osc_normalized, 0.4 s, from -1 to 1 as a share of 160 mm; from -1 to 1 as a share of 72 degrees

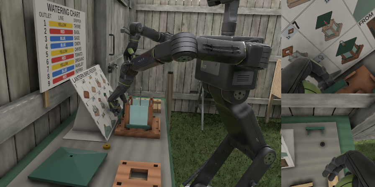R 408 -369 1093, -16 53 -83, 46 -71 -54, 26, tips 15 26 125, 23 67 125, 6 67 125, -10 40 66, -22 39 60. L 531 -44 903, -28 13 -95, -89 34 31, 10, tips 15 -33 124, 24 -58 125, 6 -58 125, -10 -43 56, -22 -41 51. Base. Camera 722 936 1271, -27 -93 -26, -96 27 4

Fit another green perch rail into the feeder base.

[0.000, 0.000, 0.000, 0.000, 0.000, 0.000, 0.45, 0.000, 0.000, 0.000, 0.000, 0.000, 0.000, 0.000, 0.000, 0.000, 0.000, 0.000, 0.000, 0.000, 0.000, 0.000, -0.003, -0.003, -0.013, 0.000, 0.000, 0.000, 1.00, 0.000, 0.000, 0.000, 0.000, 0.000, 0.000, 0.000, 0.000, 0.000, 0.000, 0.000, 0.000, 0.000, 0.000, 0.000, 0.000, 0.000, 0.000]
